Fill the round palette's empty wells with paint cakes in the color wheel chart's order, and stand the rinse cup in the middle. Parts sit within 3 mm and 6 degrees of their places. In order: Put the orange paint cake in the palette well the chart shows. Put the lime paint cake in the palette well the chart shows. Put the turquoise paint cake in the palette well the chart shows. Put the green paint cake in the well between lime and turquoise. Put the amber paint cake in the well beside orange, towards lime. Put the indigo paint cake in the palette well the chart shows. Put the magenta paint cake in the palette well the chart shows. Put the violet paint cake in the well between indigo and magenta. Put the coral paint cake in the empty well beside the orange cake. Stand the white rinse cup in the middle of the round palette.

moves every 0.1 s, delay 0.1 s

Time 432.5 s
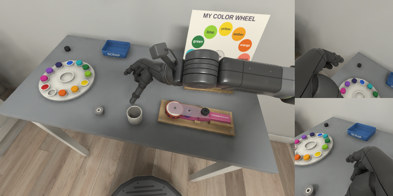C555 R487587321433572484477500597071t515488623i515605624m506543574r490540566l478539560e603564295 L400540319552571548568500427096t515512623i521394624m504394625r487393622l472396602e364563231

R526497499t500515501i500489501
R541496500t500515501i500488501
R550496499500501500500t500512500i500491499
R555495500500502500500t500513500i500491499
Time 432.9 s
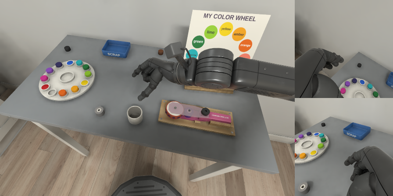C555 R496586321433572484477500597052t515501624i515593626m506543574r490540566l478539560e612562288 L400540319552571548568500427096t515512623i521394624m504394625r487393622l472396602e364563231

R556494499500502500500t500507500i500489500e540484451
R557494500500502501500t500505500i500494500 L501499499
R557494500500503501500t500503500i500495500
R557495501500503500500i500497500
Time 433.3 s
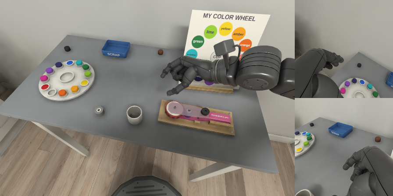C555 R519584321432572486480500598036t515512624i515582625m506543574r490540566l478539560e627556268 L400540319552571548568500427096t515512623i521394624m504394625r487393622l472396602e364563231

R556496501500503500500t500507500i500492500m500500498r500500498l501500498
R556496502500502500500t500499500i500499500m499500500r500500501l501500500
R557496502500502500500t500505500i500495500m500500499r499500500
R556495502500502500500t500498500i500503500m500500501r500500501l500500501
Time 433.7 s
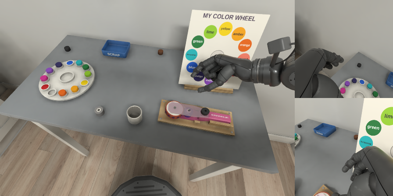C555 R543582322431572489485500599028t515517624i515576625m506543573r490540565l479539559e635552247 L400540319552571548568500427096t515512623i521394624m504394625r487393622l472396602e363563231

R557496502500503500500i500502500
R557496502500503500500
R556496503500502500500
R555498505499502500500
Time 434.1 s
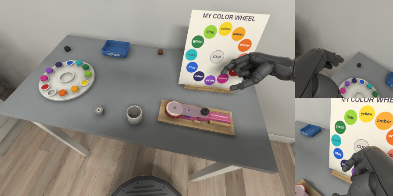C555 R567581323430571493489500599031t515515624i515578625m506543574r490540566l479539560e637548232 L400540319552571548568500427096t515512623i521394624m504394625r487393622l472396602e363563231

R555499508500502500500e501503491
R555500511500503500500e500504497
R554500515500503500500
R550505521499504500500
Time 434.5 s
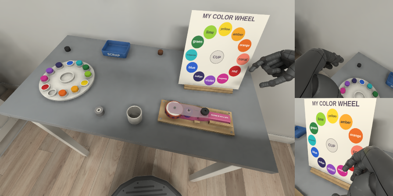C555 R590580326430571495492499600031t515515624i515579625m506543574r490540566l479539560e637549228 L400540319552571548568500427096t515512623i521394624m504394625r487393622l472396602e363563231

R544507529500504500500
R531512539500504499500
R519516546500504499500
R505519551500504500500
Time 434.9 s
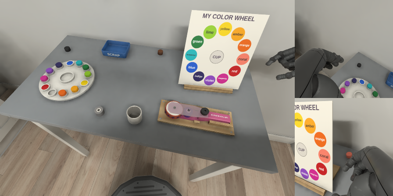C555 R608583338429571498498500600031t515515624i515579625m506543574r490540566l479539560e637550237 L400540319552571548568500427096t515512623i521394624m504394625r487393622l472396602e363563231

R495520552500504500500
R486521550500504499500
R481522549501503499500
R478523547501503500500
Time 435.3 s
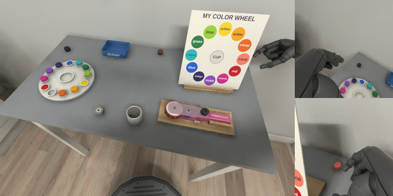C555 R608592359429571501502501600031t515515624i515579625m506543574r490540566l479539560e632555257 L400540319552571548568500427096t515512623i521394624m504394625r487393622l472396602e363563231

R477524543e477511542
R480523531
R485519519
R492511508
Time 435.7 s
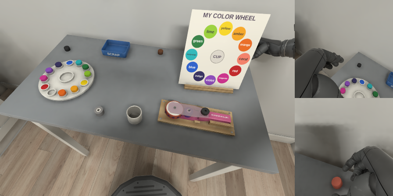C555 R600602375429570503504500600031t515515624i515579625m506543574r490540566l479539560e623560273 L400540319552571548568500427096t515512623i521394624m504394625r487393622l472396602e363563230

hold
hold
hold
hold
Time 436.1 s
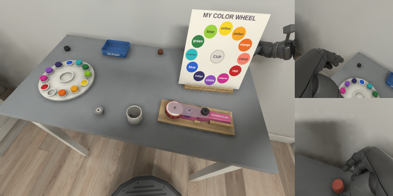C555 R598605378429571504505500600031t515515624i515579625m506543574r490540566l479539560e622561276 L400540319552571548568500427096t515512623i521394624m504394625r487393622l472396602e363563231

hold
hold
R499498499
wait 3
R496505500t500506500i500494500
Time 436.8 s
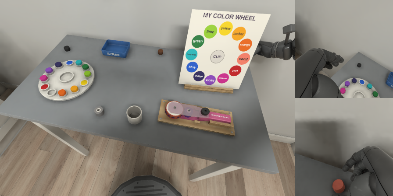C555 R597605378429571504505500600031t515515624i515579625m506543574r490540566l479539560e622561276 L400540319552571548568500427096t515512623i521394624m504394625r487393622l472396602e363563230

R493510500t500512500i500489500
R492512500t500512500i500488500
R496509499t500511500i500488500
R498506499t500500499i500498500
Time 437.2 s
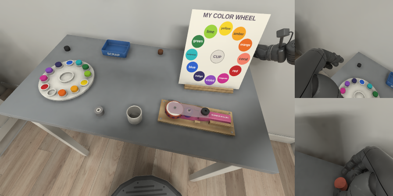C555 R595609378429571503505500600014t515526624i515568625m506543574r490540566l479539560e621563276 L400540319552571548568500427096t515512623i521394624m504394625r487393622l472396602e363563230

Rt501506498i501494498m500500499r500500499l500500499
Rt501511497i502489497m500500497r500500497l500500497
Rt501514497i502486496l501500497
Rm500500497r500500497
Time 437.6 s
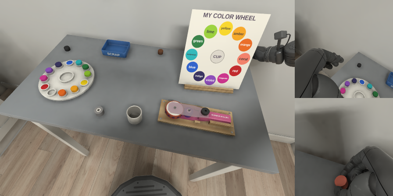C555 R595610378429571504505500600009t516529624i516563625m506544571r490540563l479539557e621564276 L400540319552571548568500427096t515512623i521394624m504394625r487393622l472396602e363563230

Rm500500497r500500497l501501497
R501497498m500500497
R503490492m500500497r500500497l500500498
R508482484m500500497r500500497l500500498
R514476471
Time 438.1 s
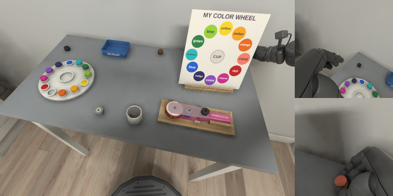C555 R595609377429571503505500600009t515529624i516563625m506544568r490540560l479540554e622563275 L400540319552571548568500427096t515512623i521394624m504394625r487393622l472396602e363563230

R519474460500499500500m500500497r500501498l500501498
R521474453500497500500
R520476450500496500500
R516477449500496500500m500501498r499501499l500501499
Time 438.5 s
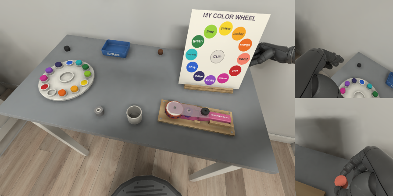C555 R602599363430571503504500600009t515529624i516563625m506544565r491541558l479540552e631557260 L400539319552571548568500427096t515512623i521394624m504394625r487393622l472396602e363563231

R511477449500495500500
R502478448500493500500
R490479451500493501500t501513496r500501499
R472482460499492501500
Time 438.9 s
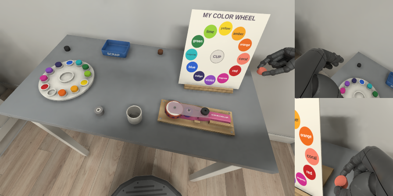C555 R606589339430571498496499600010t515529624i516563625m506545563r490542557l478541551e637550237 L400540319552571548568500427096t515512623i521394624m504394625r487393622l472396602e363563231

R457485471499492500500
R447490483500493500500
R444494491500494500500
R442496496500495501500
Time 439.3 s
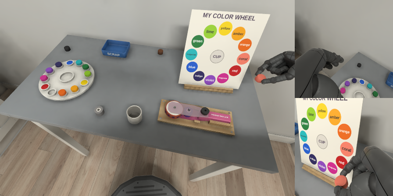C555 R591584328430571491487500599009t515530624i516563625m506545563r490542556l478541551e637548231 L400540319552571548568500427096t515512623i521394624m504394625r487393622l472396602e363563231

R442497499500496501500
R441499501500496500500
R443500501500496500500
R442501501500496500500e496507533
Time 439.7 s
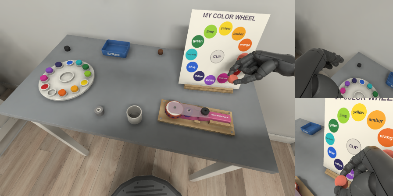C555 R567583327431571487481500598009t515530624i516563625m506545563r490542556l478541551e637550238 L400540319552571548568500427096t515512623i521394624m504394625r487393622l472396602e363563231

R442501502500497500500
R442500502500497500500
R442503501500497501500
R443502502500497501500
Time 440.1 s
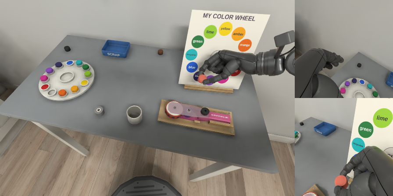C555 R540585328432571482475500597009t515530624i516563625m506545563r490542556l478541551e632554258 L400540319552571548568500427096t515512623i521394624m504394625r487393622l472396602e363563231

R443502502500497500500
R443502503500497500500
R443502503500498500500e470505546
R444502503500498500500e465503545
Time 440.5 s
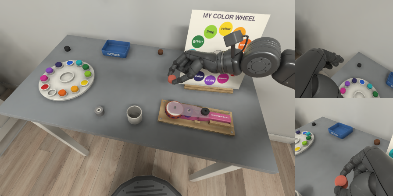C555 R516586329433571479470500595009t515530624i516563625m506545563r490542556l478541551e621557277 L400540319552571548568500427096t515512623i521394624m504394625r487393622l472396602e363563231

R444501503500497500500
R444502503500497500500
R444502503501497500500
R444502503501497501500e453506533
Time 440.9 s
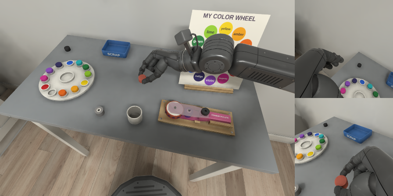C555 R492587330434571475466501594009t515530624i516563625m506545563r490542556l478541551e604560294 L400540319552571548568500427096t515512623i521394624m504394625r487393622l472396602e364563231

R443503503500497501500e450504530
R444503502500498500500e449505525
R445504502500498500500e448506521
R445505501501498500500e447506517
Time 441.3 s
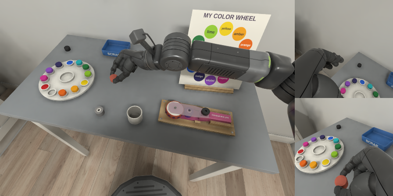C555 R468589332435571473462501592009t515530624i516563625m506545563r490542556l478541551e583562305 L400540319552571548568500427096t515512623i521394624m504394625r487393622l472396602e364563231

R444507501501498500500e445505513
R444507500500498501500e444505509
R444509500500498501500e444505505
R445511500e444506502
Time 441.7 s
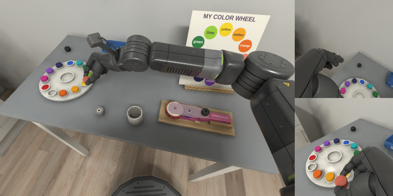C555 R444592332436571470458501591009t515530624i516563625m506545563r490542556l478541551e560564310 L401540319552571548568500427096t515512623i521394624m504394625r487393622l472396602e364563231

R445511499501499500500e443506497
R447514498e443507493
R450515499e446506489
R462518499500500501500e457508488
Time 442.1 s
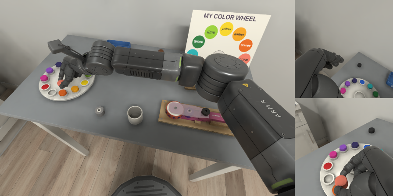C555 R423597332437571469456500590009t515530624i516563625m506545563r490542556l478541551e543565308 L401540319552571548568500427096t515512623i521394624m504394625r487393622l472396602e364563230

R475516499
R489510500
hold
hold
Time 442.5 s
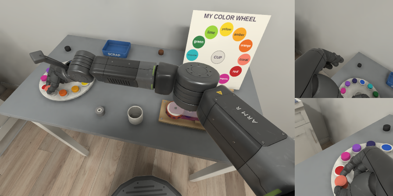C555 R411604331437571469456500590009t515530624i516563625m506545563r490542556l478541551e530568305 L401540319552571548568500427096t515512623i521394624m504394625r487393622l472396602e364563230

R502499500
hold
R502500499
R503501498t502513496
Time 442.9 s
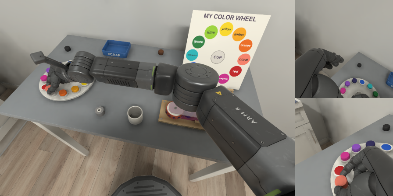C555 R411604332436571469456500590009t515530624i516563625m506545563r490542556l478541551e530569304 L401540319552571548568500427096t515512623i521394624m504394625r487393622l472396602e364563231

R503503498
R502504498
R501504499
R501504499
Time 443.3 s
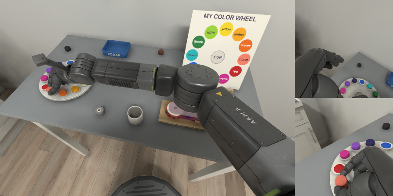C555 R412605331436571469456500590009t516530624i516563625m506545563r490542556l478541551e530570304 L401540319552571548568500427096t515512623i521394624m504394625r487393622l472396602e364563231

R501503499
hold
hold
hold
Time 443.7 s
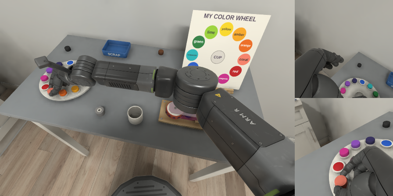C555 R412607332436571469456500590009t516530624i516563625m506545563r490542556l478541551e530571304 L401540319552571548568500427096t515512623i521394624m504394625r487393622l472396602e364563231

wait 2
R502498499
hold
R502498499
hold
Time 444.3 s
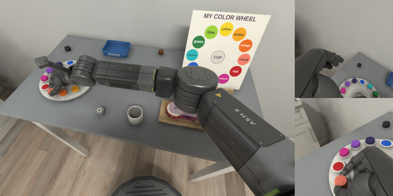C555 R412607331436571469456500590009t516530624i516563625m506545563r490542556l478541551e531571304 L401540319552571548568500427096t515512623i521394624m504394625r487393622l472396602e364563231

hold
Rt501508498i501493498
Rt500501500i500499500
Rt500499500i500501500
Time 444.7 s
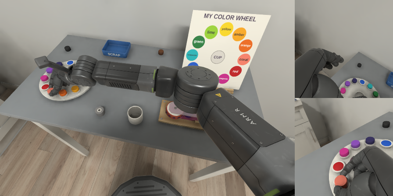C555 R412607331436571469456500590010t516530624i516564625m506545563r490542556l478541551e531571304 L401540319552571548568500427096t515512623i521394624m504394625r487393622l472396602e364563231

Rt500498500i500501500
R501498499500501500500t500498500i500502500
R502496498t500498500i500502500
R507489497t500493500i500507500m500499503r500499502l500499501
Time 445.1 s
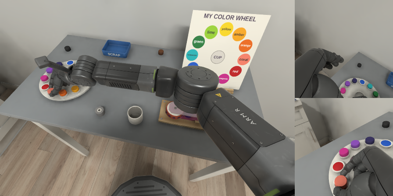C555 R412607332436571469457500590013t516527624i516566625m506545563r490542556l478541551e531571304 L401540319552571548568500427096t515512623i521394624m504394625r487393622l472396602e364563230

R514482495t500487500i500513500m500499507r500499504l500499503
R527475491t499483500i499517500m500498507r500497505l501497504
R540473488t499485500i499515500m500500506r500499506l501499505e541488512
R549474486i500509500m500500505
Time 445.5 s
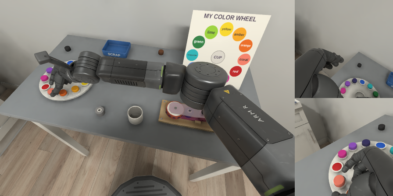C555 R418601330436571470457500590031t516515624i515579625m506543569r490541560l478540554e538569307 L401540319552571548568500427096t515512623i521394624m504394625r487393622l472396602e364563231

R553478484500500499500r500501503l500500502
R554483484r500500502l500500502
R555486483500500500500r500500502e553494499
R555490483l500500502e553495495
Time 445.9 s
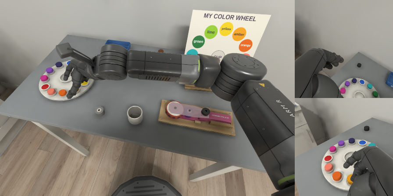C555 R438592324436571471458500591044t515506624i515588625m506543574r490541564l479539558e559565309 L401540319552571548568500427096t515512623i521394624m504394625r487393622l472396602e364563230

R556493483e553496490
R557497484e554498486
R556501484e553498482
R555505483499500499500e553500477
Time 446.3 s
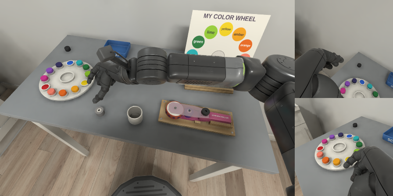C555 R461589317436571471459499591044t515506624i515588625m506543574r490541566l478539559e582564306 L401540319552571548568500427096t515512623i521394624m504394625r487393622l472396602e364563231

R556508483e553500471
R554514484500500500500e551502467
R550519485e547503465
R536520488
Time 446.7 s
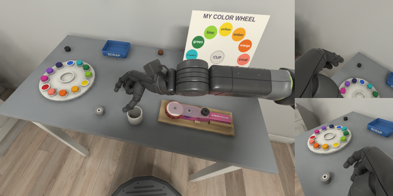C555 R483592311436571472459500591044t515506624i515588625m506543574r490541566l478539559e603565294 L400540319552571548568500427096t515512623i521394624m504394625r487393622l472396602e364563231

R521518491
R508511495
R503504498
hold
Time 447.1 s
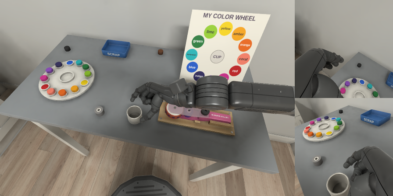C555 R494599307436571471459500591044t515506624i515588625m506543574r490541566l478539559e613567285 L400540319552571548568500427096t515512623i521394624m504394625r487393622l472396602e363563231

hold
hold
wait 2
R500500500
hold
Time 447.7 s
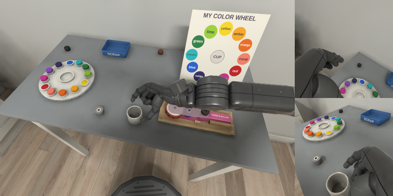C555 R494600307436571471459500591044t515506624i515588625m506543574r490541566l478539559e613567285 L400540319552571548568500427096t515512623i521394624m504394625r487393622l472396602e364563231

hold
hold
R498505498t500506500i500495500
R495510497500501500500t500512500i500489500
R495513497t500512500i500488500
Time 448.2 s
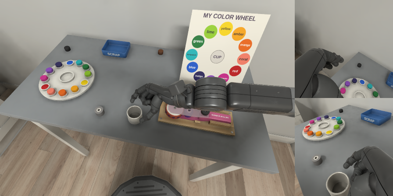C555 R493601307436571471459500591040t515509624i515585626m506543574r490541566l478539559e613567286 L400540319552571548568500427096t515512623i521394624m504394625r487393622l472396602e364563231

R496510498t500501500i500496500
R499506499t500503500i500496500r500500499l501500499
Rt501509499i501491499m500500497r500500497l501501498
Rt501515498i501486498l501500497
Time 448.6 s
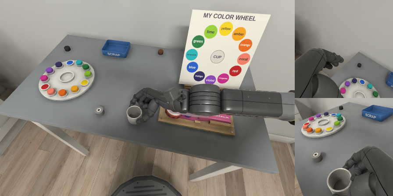C555 R491605307436571472460500591030t515515624i515577626m506543574r490541565l479539559e611571286 L400540319552571548568500427096t515512623i521394624m504394625r487393622l472396602e364563231

Rm500500497r500500497l501500497
Rt501515498i501485497m500500497r500500497l500500498
Rm500500497r500500497l500500498
R500498500t501515498m500500497r500500497l500500498
R495492503m500500497r500500497l500501498
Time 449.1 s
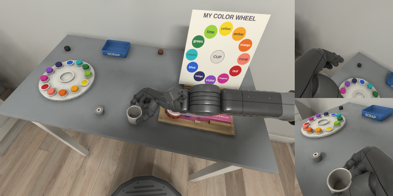C555 R491605307436571472460500592027t515517624i515575625m506543569r490540561l479539555e611571286 L400540319552571548568500427096t515512623i521394624m504394625r487393622l472396602e364563231

R488485507500501501500
R476480514500503501500m500500497r500501498l500501498
R466480521500505500500e465496528
R459482525500505500500e456495530
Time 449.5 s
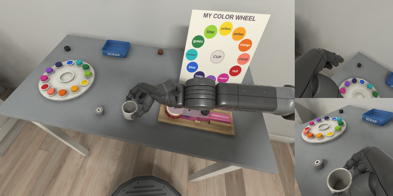C555 R484599311434570473462500593027t515517624i515575625m506543565r490541558l479540553e601570294 L400540319552571548568500427096t515512623i521394624m504394625r487393622l472396602e363563231

R457485526500505500500m500501499r499501499l500501499e453497528
R455487527500505500500e451498524
R456489527500505500500e451497520
R455490528501505501500t500515497m500501499r500501499e451496517
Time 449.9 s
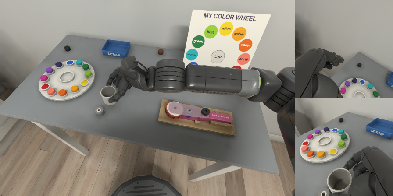C555 R468595321433571477468501595028t515517624i515575625m506544564r490542557l478541551e587569302 L400540319552571548568500427096t515512623i521394624m504394625r487393622l472396602e364563231

R455494528501504500500
R455495528501504500500
R455496528501505501500
R455499527500505501500
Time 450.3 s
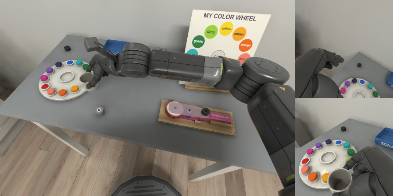C555 R449592333432571481473500596028t514517624i515575625m506545563r490543556l478542551e566567308 L401540319552571548568500427096t515512623i521394624m504394625r487393622l472396602e364563230

R455502527500505500500e447495499
R456506527501506500500e446488497
R459509526501506500500e448487494
R470512520501505501500e459495493
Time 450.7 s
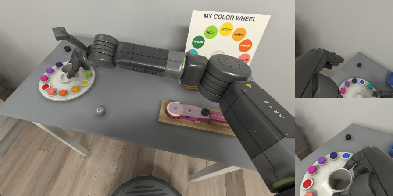C555 R429593345431571485480501598028t514517624i515575625m506545563r490543556l478542551e545565309 L401540319552571548568500427096t515512623i521394624m504394625r487393622l472396602e364563231

R482512512
R493508506
hold
R502499499500501500500
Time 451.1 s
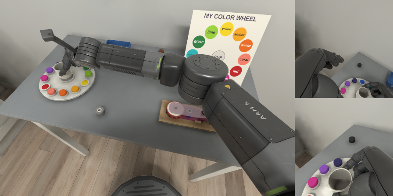C555 R420598351430571489484500599028t514517624i515575625m506545563r490543556l478542551e533564306 L401540319552571548568500427096t515512623i521394624m504394625r487393622l472396602e364563230

hold
R501499499
hold
R500500498501500498500
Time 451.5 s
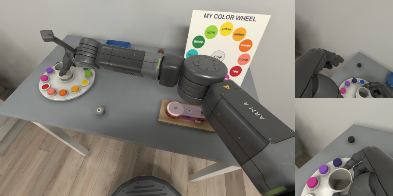C555 R420598352430571489485500599028t514517624i515575625m506545563r490543556l478542551e533564306 L401540319552571548568500427096t515512623i521394624m504394625r487393622l472396602e364563230

R499501497501500496500
R499501497501500495500
R499501498501500495500
R500502499
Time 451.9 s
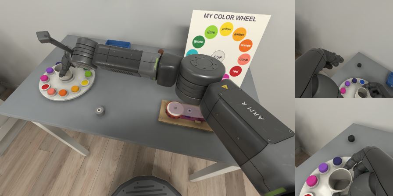C555 R419599351434575490485500599028t514517624i515575625m506545563r490543556l478542551e530563306 L401540319552571548568500427096t515512623i521394624m504394625r487393622l472396602e364563230

R500503499500500498500
R501504499
R499502499500500499500
R500501499500500500500
